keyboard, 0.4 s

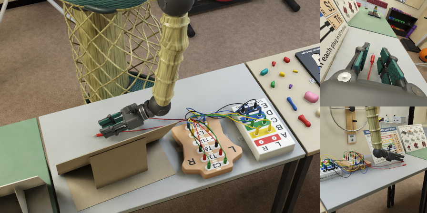R -244 1417 1164, -92 35 -19, -20 1 98, 32. Camera 1464, -2 74 67, 100 2 0

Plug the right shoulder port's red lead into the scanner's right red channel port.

> a6 f6 w3 e1 x13
